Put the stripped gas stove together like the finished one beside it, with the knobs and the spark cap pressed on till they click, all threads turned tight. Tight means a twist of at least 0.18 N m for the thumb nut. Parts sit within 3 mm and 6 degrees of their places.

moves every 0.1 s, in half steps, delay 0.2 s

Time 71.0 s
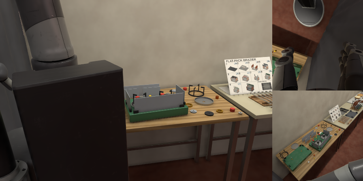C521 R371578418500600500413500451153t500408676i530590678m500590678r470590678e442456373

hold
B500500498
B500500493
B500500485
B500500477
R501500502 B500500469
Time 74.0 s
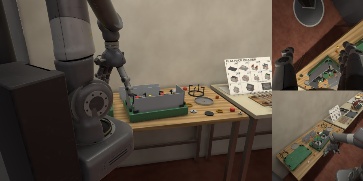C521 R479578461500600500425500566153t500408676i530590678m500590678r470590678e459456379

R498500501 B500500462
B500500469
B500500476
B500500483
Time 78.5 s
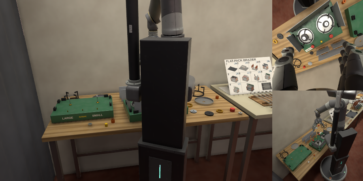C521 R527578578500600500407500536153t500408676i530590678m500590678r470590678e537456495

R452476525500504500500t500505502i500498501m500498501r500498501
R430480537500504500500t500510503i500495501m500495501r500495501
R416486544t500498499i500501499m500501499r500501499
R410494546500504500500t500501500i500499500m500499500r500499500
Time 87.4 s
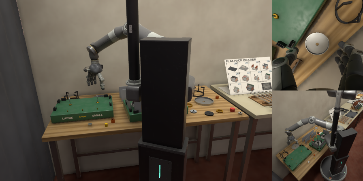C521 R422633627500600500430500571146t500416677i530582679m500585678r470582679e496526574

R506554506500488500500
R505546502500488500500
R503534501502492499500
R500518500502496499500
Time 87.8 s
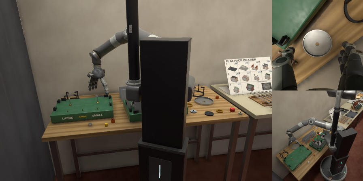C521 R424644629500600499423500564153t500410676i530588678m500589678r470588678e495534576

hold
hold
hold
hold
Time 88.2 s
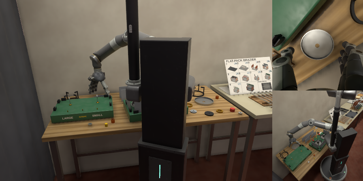C521 R424648629500600500421500562153t500409675i530588678m500589678r470588678e495535576

R502510499
R502522499
R500526500
R498524501501500502500
R500522500
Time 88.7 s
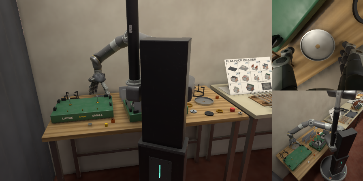C521 R424651629501600500421501562153t500409675i530588678m500589678r470588678e495537576

R502524499
R500520500
R500516500
hold
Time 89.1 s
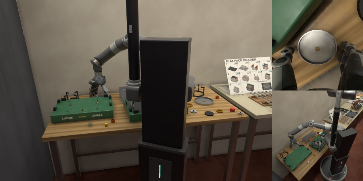C521 R424656629500600500421500562153t500409675i530588678m500589678r470588678e494541576

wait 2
R500500500
Rt500506501i500497500m500497500r500497500
Ri500496500m500496500r500496500
Rt500506500
Ri500496499m500496499r500496499
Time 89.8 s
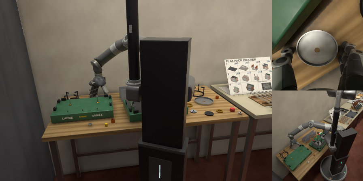C521 R424658629500600500421500562145t500416676i530584678m500584678r470583678e494542576

Rt500503499i500496499m500496499r500496499
Ri500496500m500496500r500496500
Rt500503500i500495500m500495500r500495500
Rt500503500i500495500m500495500r500495500
Rt500498500i500495500m500495500r500495500
Rt500498500i500495500m500501500r500495500
Ri500495500m500501500r500495500
Ri500495500r500495500
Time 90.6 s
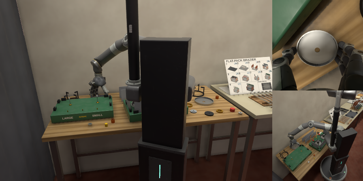C521 R424658629500600500421500562137t500417675i530575678m500577678r470575678e494542576

Ri500495500r500495500
Ri500495500r500495500
Ri500495500r500500501
Rt500505500i500499500m500499500r500499500
Rt500511502i500498501m500496501r500497501
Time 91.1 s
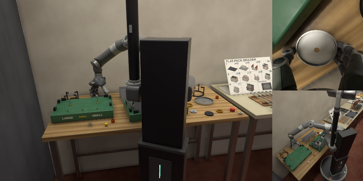C521 R424658629500600500421500562141t500415675i530569678m500579678r470570678e494542576

Rt500517503i500495501m500493502r500493501
Rt500519503i500490501m500491502r500490501
R502492499t500518503i500489501r500489501
R502482499t500518503i500488501m500491501r500488501
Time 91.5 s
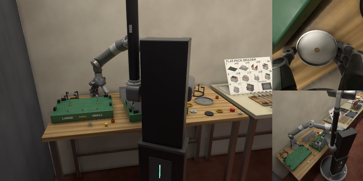C521 R424658629500600500421500562135t500418676i530570678m500577678r470571678e494542576

R500468500
R499456498500502500500m500492501
R496430495500512500500
R491412486498522501500e508444493
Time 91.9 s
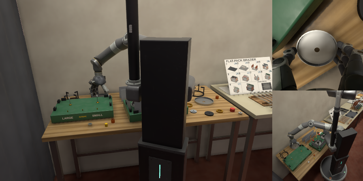C521 R424654629500600500421500562134t500419676i530569678m500576678r470570678e494539576

R483406474498528501500e502440487
R474414462499530498500e492444477
R462424450499528498500
R457436441499528498500
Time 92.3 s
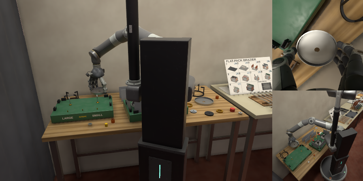C521 R422637626499600500431499573134t500419676i530569678m500576678r470570678e496527574

R452446434500528500500
R449456431500528500500
R445464426498528501500
R442472425498528501500
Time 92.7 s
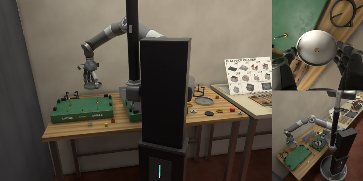C521 R412622614500600501449499586134t500419676i530569678m500576678r470570678e492517567

R442480423500528500500
R444488422499528498500
R443496420500528500500
R442504423500528500500
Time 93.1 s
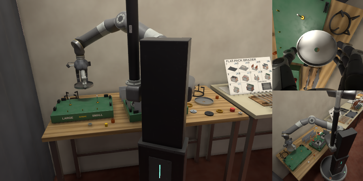C521 R399616597499600500469500595134t500419676i530569678m500576678r470570678e484512559

R444514424500528500500e460520469
R448528429500528500500
R461552448499528503500
R477574470499526503500
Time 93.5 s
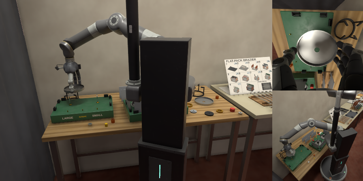C521 R387617580500600500491500600134t500419676i530569678m500576678r470570678e475515550

R492572488500516500500
R499558496
R502538499
R503524501
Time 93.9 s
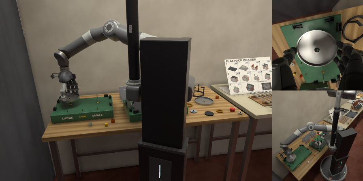C521 R380633572501600500510500600134t500419676i530569678m500576678r470570678e468526547

R501510502
hold
R500498500
hold
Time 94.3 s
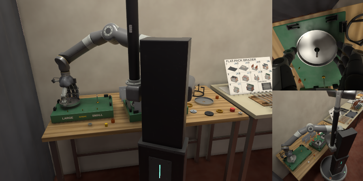C521 R381638572500600500509500600134t500419676i530569678m500576678r470570678e467527548

R502500499501500502500
R502502499
R502504499501500502500
R503508501
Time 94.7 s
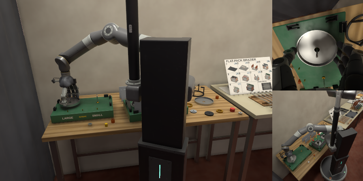C521 R381638572499600500509500600134t500419676i530569678m500576678r470570678e467527548

R501510502
R500510500
R500510500
R500510500
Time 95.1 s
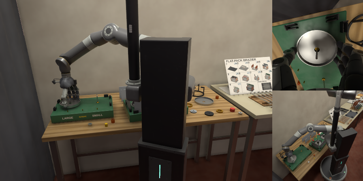C521 R381640572499600500509500600134t500419676i530569678m500576678r470570678e467528548

R502508499
hold
hold
hold
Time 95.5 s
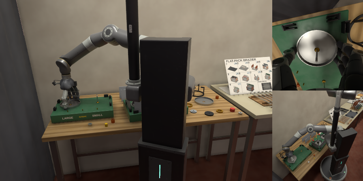C521 R381642572499600500509500600134t500419676i530569678m500576678r470570678e467529548

R500500500t500514503i500492501m500495501r500491501
Rt500505501i500497500m500498500r500497500
Rt500499500i500501500m500501500r500501500
R500496500t500498500i500502500m500502500r500502500
R500486500t500497500i500503500m500503500r500503500
R502474499t500496500i500504500m500504500r500504500
R504458499500498500500t500492500i500512500m500512500r500515500
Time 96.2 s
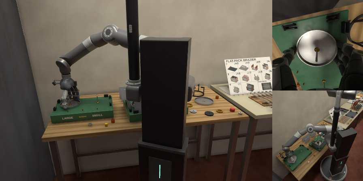C521 R381642572499600500509500600138t500416675i530571678m500578678r470572678e467529548

R509442501500496500500i500516500r500515500
R540436505500492500500t500496500m500506500
R575438510500490500500r500504500
R596448514500490500500e573414528
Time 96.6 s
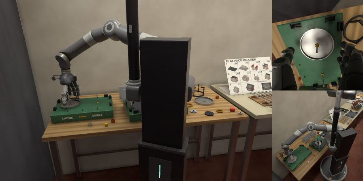C521 R382631572499600500507500600153t500409675i530585678m500590678r470586678e469523548

R601462512497488499500t500501501
R606474512497488499500
R606476512499490498500
R608478514499490498500
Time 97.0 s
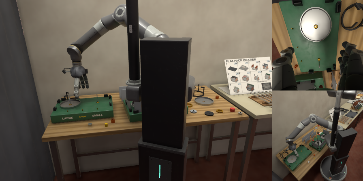C521 R406621575498600500497499600153t500409676i530588678m500589678r470589678e489500553

R608482514499488498500
R608486514499488498500
R608486514497490499500
R608486514497490499500
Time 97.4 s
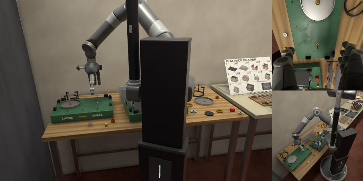C521 R427617578498600501490499599153t500409676i530588678m500589678r470589678e501489554

R608488514499490498500
R608490514499488498500e571468492
R606492514499488498500
R609494516499490498500
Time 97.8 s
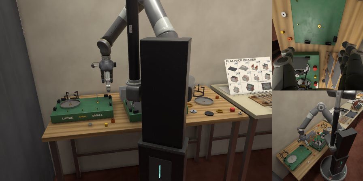C521 R451614581498600501481499598153t500409676i530588678m500589678r470589678e517480552

R608492514499490498500
R608492512499490498500
R608494514499490498500
R606496514499490498500
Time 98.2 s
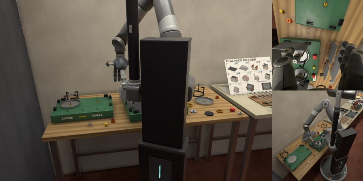C521 R475613584499600501473499596153t500409676i530588678m500589678r470589678e532473548

R608496514499488498500
R608496514499488498500
R608496514499490498500
R608498514499490498500e554494479
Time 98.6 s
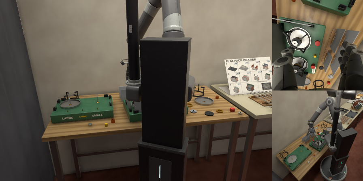C521 R499612586499600500464499593153t500409676i530588678m500589678r470589678e545468542

R607498516500490500500e552496480
R609498516500490500500e546496480
R608498514499490498500e542498481
R608500512499490498500
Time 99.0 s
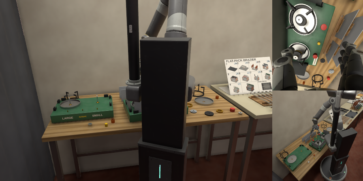C521 R523611590499600500457499590153t500409676i530588678m500589678r470589678e556466536

R606502514499488498500
R609502516499488498500
R609502516500490500500
R608502514502490499500
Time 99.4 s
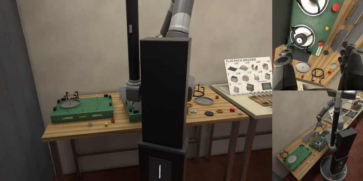C521 R547611592499600500449500586153t500409676i530588678m500589678r470589678e566467532

R608502512501490497500
R606504514499490498500
R607504516499490498500
R608506514499488498500
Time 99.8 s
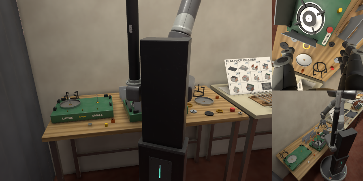C521 R571612595499600500442500582153t500409676i530588678m500589678r470589678e577469530

R608506514501488497500
R606508514502490499500e555528494
R608510514500490500500e558534495
R608514514499490498500e552536499
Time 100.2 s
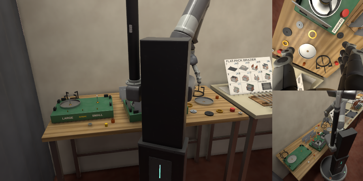C521 R595613598499600500435500576153t500409676i530588678m500589678r470589678e588474529

R604520513501490497500
R588538510501490497500
R566560509502490499500
R536586507
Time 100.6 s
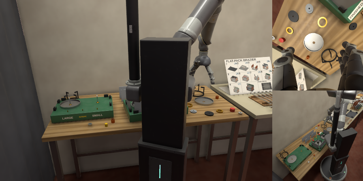C521 R618617601499600500429500571153t500409676i530588678m500589678r470589678e600482528

R511600502501498497500
R498594501
R494578500
R496556499
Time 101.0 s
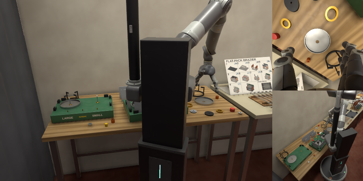C521 R626636602499600500426500568153t500409676i530588678m500589678r470589678e610494534

R498536501
R498516501
R497504499500500500500
R500500500
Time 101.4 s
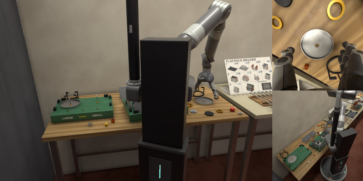C521 R625647602500600500426500568153t500409676i530588678m500589678r470589678e612502540

hold
R500502500
R502510499
R502520499
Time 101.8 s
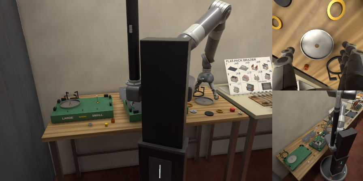C521 R625648602500600500426500568153t500409676i530588678m500589678r470589678e612502540

R503524501
R501524502
R499524498
R499524498
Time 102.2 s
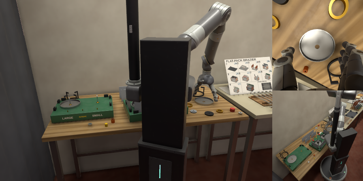C521 R625653602500600500426500568153t500409676i530588678m500589678r470589678e614506542

R500520500
R500516500
R500508500
R500502500
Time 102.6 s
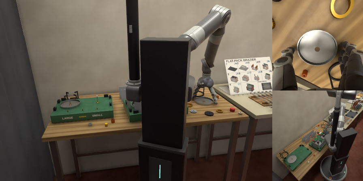C521 R626657602500600500426500568153t500409676i530588678m500589678r470589678e614508544

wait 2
Rt500504500i500495500m500495500r500495500
hold
Rt500504500i500495500m500496500r500495500
Rt500503500i500495500m500496500r500496500
Rt500503500i500495500m500496500r500495500
Rt500503500i500495500m500496500
Rt500503500i500495500m500496500r500496500
Rt500503500i500495500m500496500r500496500
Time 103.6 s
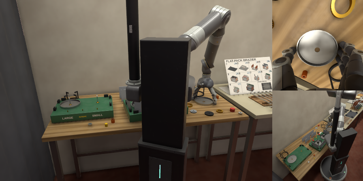C521 R626658602500600500426500568140t500416677i530578678m500580679r470579678e614509544

Rt500503500i500495500m500496500r500496500
Rt500498500i500495500m500501500r500496500
Ri500495500r500496500
Rt500498500i500499500r500496500
Ri500501500r500496500
Rr500496500
Rr500496500
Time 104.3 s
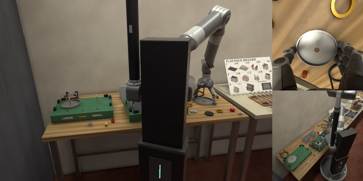C521 R626658602500600500426500568141t500415676i530571678m500579678r470571678e614509544

Rt500504500i500499500r500501500
Rt500510501i500496500m500497500r500498500
Rt500516502i500493501m500494501r500495501
Rt500518503i500491501m500492502r500490501
Rr500489502
R500496500t500517502i500488501m500491501r500487501
R500488500
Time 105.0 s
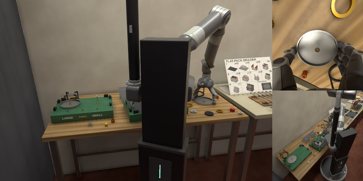C521 R626658602500600500426500568135t500420676i530571678m500578678r470571678e614509544

R500476500i500489501m500492501
R498464501
R498442501
R500416500e488448464
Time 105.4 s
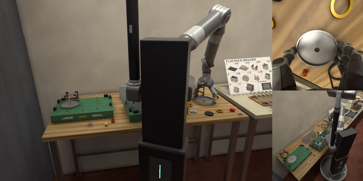C521 R626654602500600500427500568134t500419676i530570678m500576678r470569678e613506542

R502398499e483440457
R501392497e475440458
R496392499e469440460
R487394500e466444461
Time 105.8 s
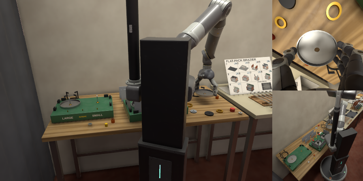C521 R626638602500600500426500568134t500419675i530570678m500576678r470569678e611496536

R463414496
R427444491
R401468489
R390480487
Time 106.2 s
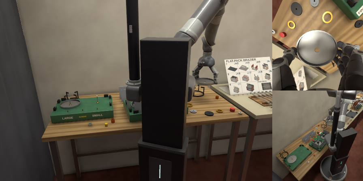C521 R622616601500600500426500568134t500419675i530570678m500576678r470569678e603484528

R392486486
R392488486
R392490486
R392492486
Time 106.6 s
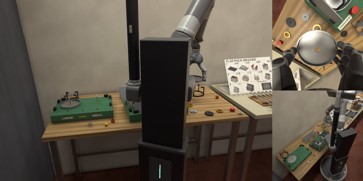C521 R599611599500600500427500568134t500419675i530570678m500576678r470569678e591475527

R392494486
R392494486
R392496486e464488506
R392496486
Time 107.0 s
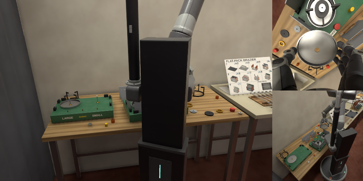C521 R572609596500600500427500568134t500419675i530570678m500576678r470569678e577468528

R392496486
R392498486
R392500486
R392500486
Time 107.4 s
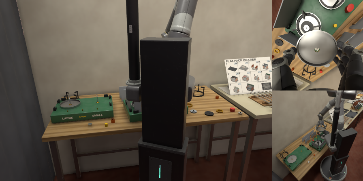C521 R551608593500600500427500568134t500419675i530570678m500576678r470569678e570466529

R392500486
R392500486
R392500488
R392502488t500519503i500491501m500494501r500490501
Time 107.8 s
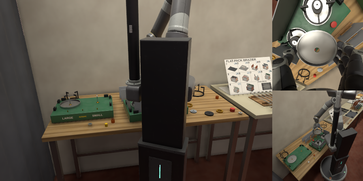C521 R526609590500600500427500568134t500419675i530570678m500576678r470569678e561466534

R392504486e462514536
R392504486e460518537
R394506486
R392506486
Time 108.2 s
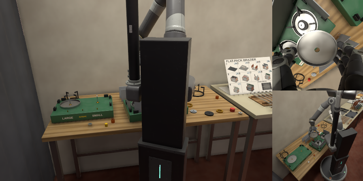C521 R499609587500600500427500568134t500419675i530570678m500576678r470569678e549469543

R392506486
R392508486
R394510486
R392510486
